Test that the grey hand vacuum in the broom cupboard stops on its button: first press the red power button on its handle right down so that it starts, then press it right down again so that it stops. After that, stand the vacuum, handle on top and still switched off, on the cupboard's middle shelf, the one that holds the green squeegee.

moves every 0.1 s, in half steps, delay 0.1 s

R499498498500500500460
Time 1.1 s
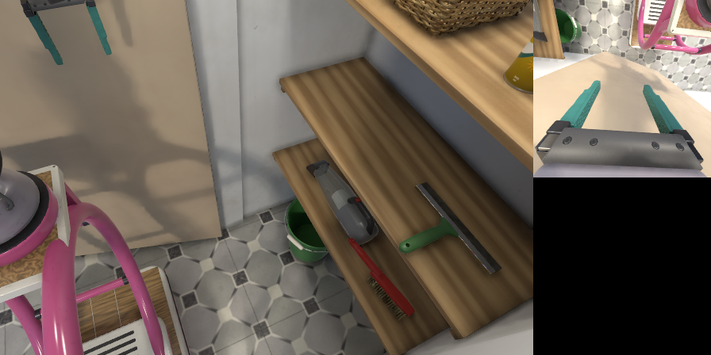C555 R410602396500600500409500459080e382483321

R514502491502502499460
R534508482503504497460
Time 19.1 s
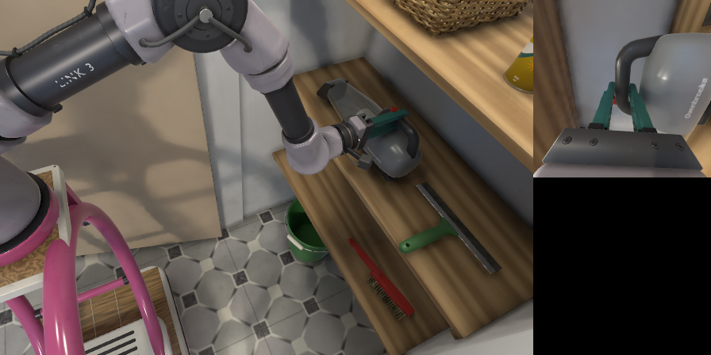C555 R583633391591500541500600501025e476548356

R500510494e508516497
R499504496e506510498
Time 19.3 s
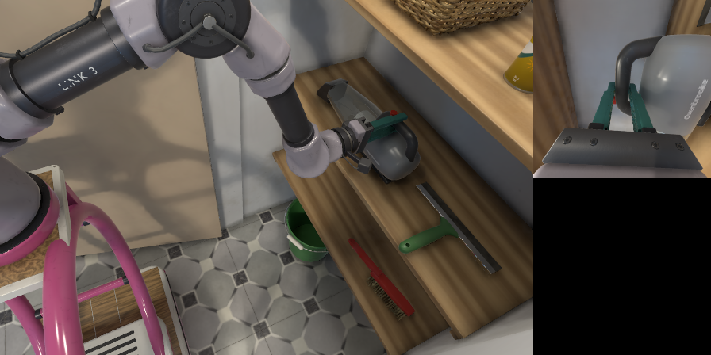C555 R583635391591500541500600501025e477550356

Re502506499
hold
hold
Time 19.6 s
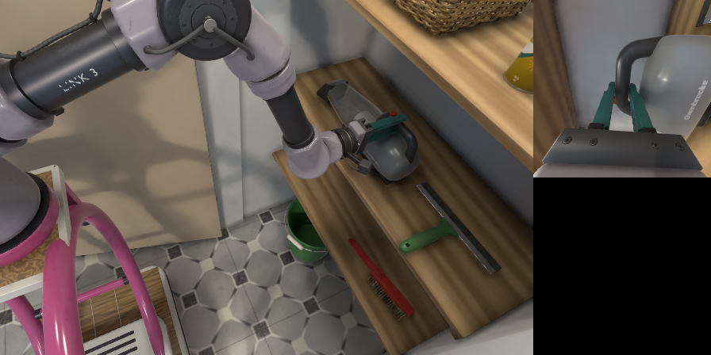C555 R583635390591500541500600501025e478550355

R499498496497500499510
R499492496
R499490496
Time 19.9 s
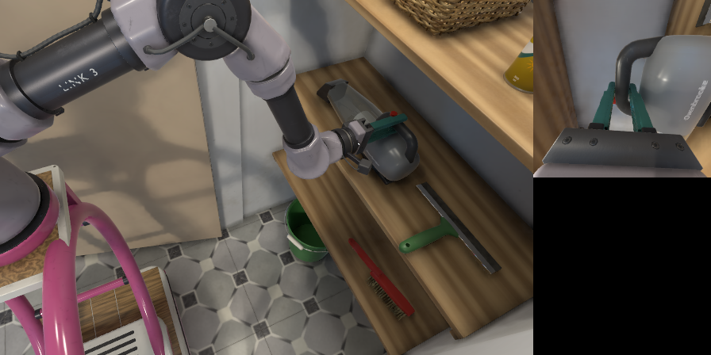C555 R583635390591500541500600501025e477550356

hold
hold
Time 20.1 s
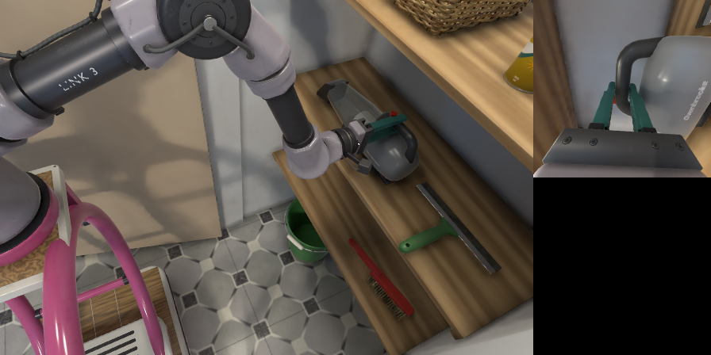C555 R583635390591500541500600500025e477550356

hold
hold
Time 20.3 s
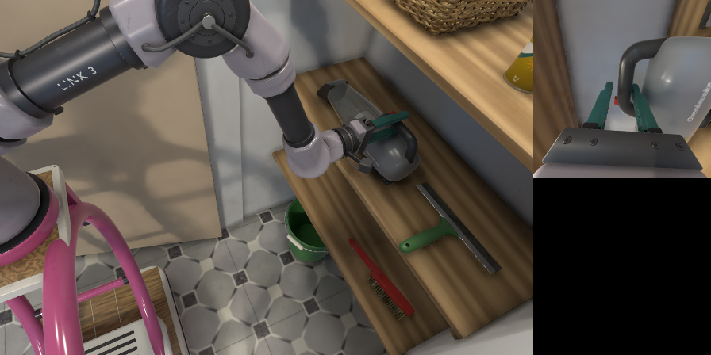C555 R583634390591499541501600500035e477550356

hold
R497498499
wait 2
R482498489
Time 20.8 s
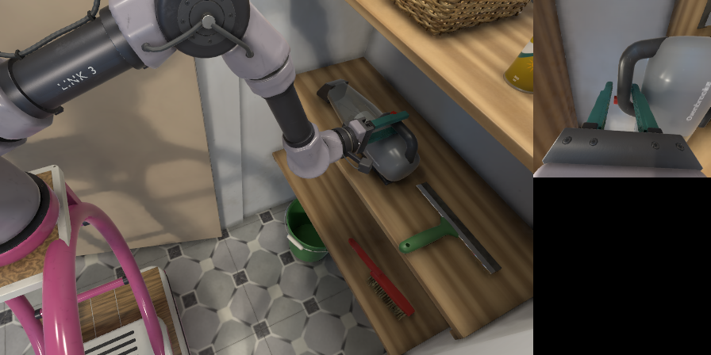C555 R583634390591500541500600500035e477550356

R462498481
R450496477
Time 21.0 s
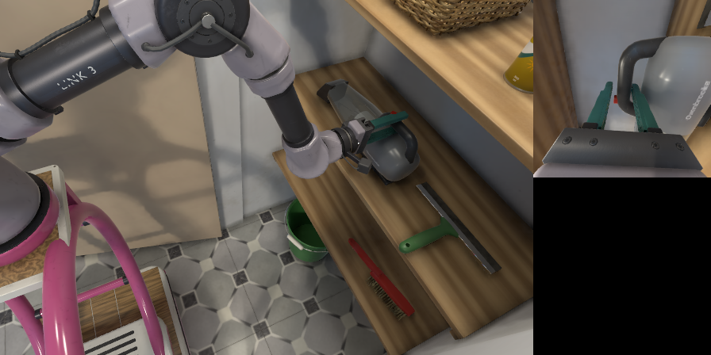C555 R583634390591500541500600500035e477549355

R447496474500500500500e495476480
R439496470e496476476
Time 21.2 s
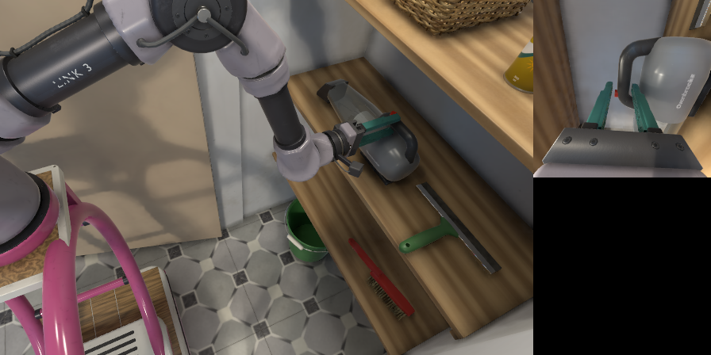C555 R578634388591500541500600500035e476546354

R433492466e495474479
R429492465e493474479
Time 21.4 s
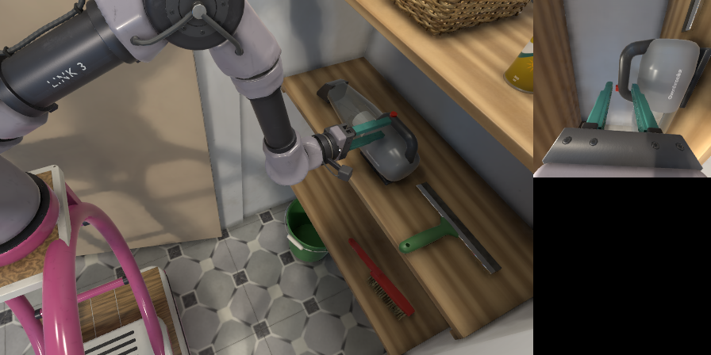C555 R570634384591500541500600500035e476543352

R426492464500500500540e494476477
R429492467500500500540e496480476
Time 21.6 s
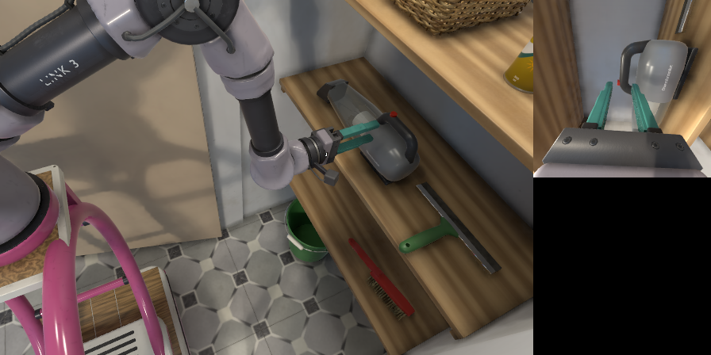C555 R562633381591500541500600500035e475540349

R438492468502500499540
R452494476502498499540
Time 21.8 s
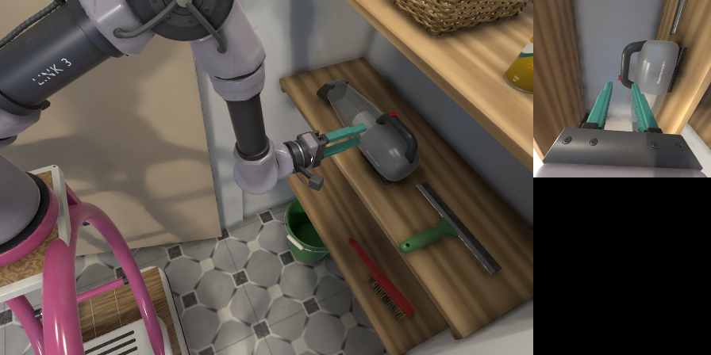C555 R554633377591500541500600500035e474538347

R467494484499498498524
R482496491499500498500
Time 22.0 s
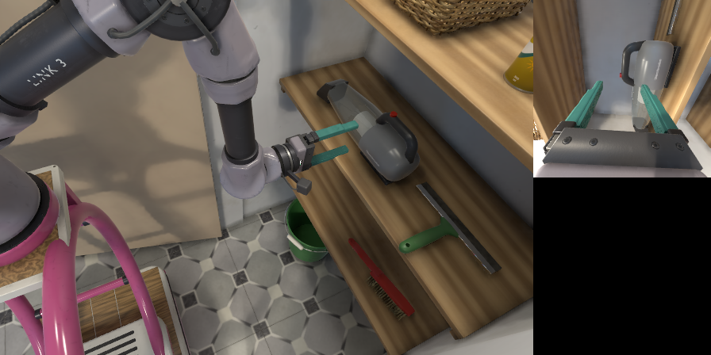C555 R549632375591500541500600500075e474536345

hold
hold
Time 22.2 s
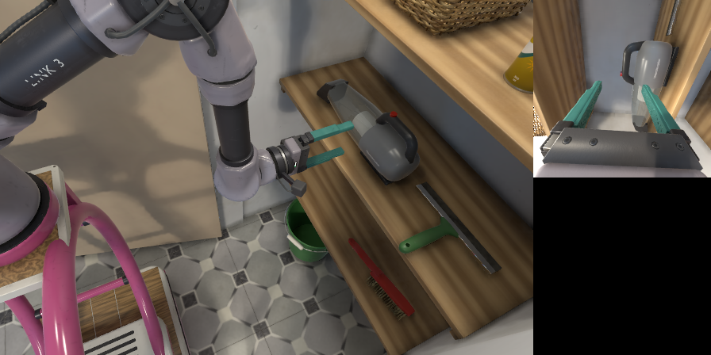C555 R547632374591500541500600500075e473536344

hold
hold
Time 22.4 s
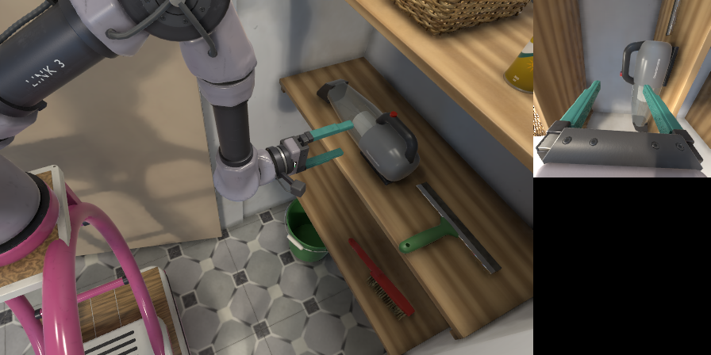C555 R547632374591500541500600500080e474536344

hold
hold
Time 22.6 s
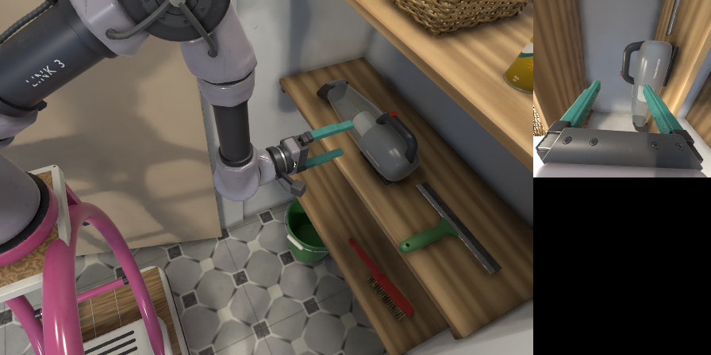C555 R547632374591500541500600500080e474536344

hold
hold
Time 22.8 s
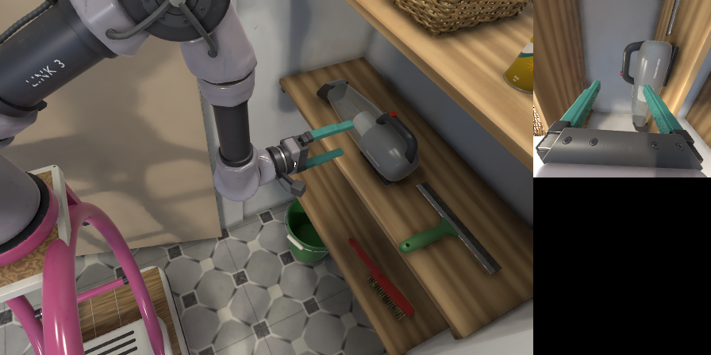C555 R547632374591500541500600500080e474536344

hold
hold
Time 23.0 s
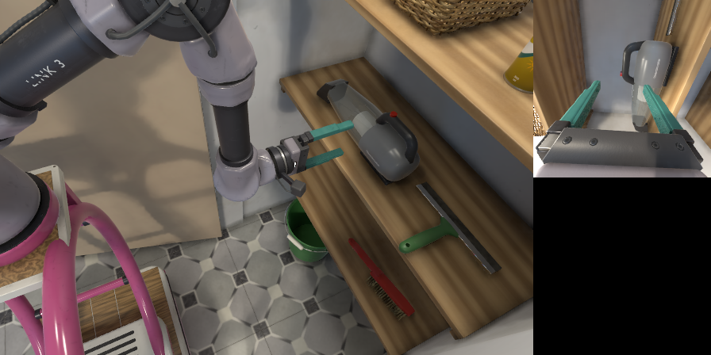C555 R547632374591500541500600500080e474536344

hold
hold
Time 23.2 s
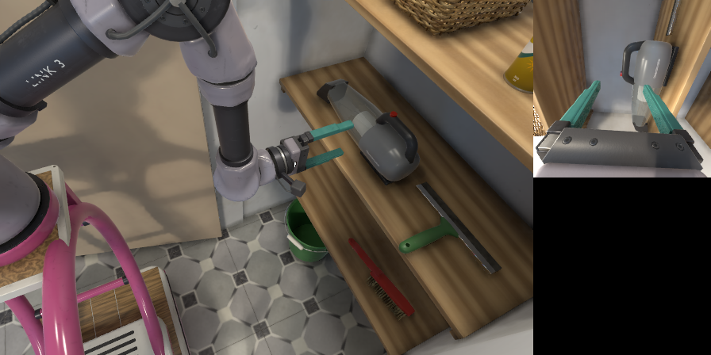C555 R547632374591500541500600500080e474536344

done
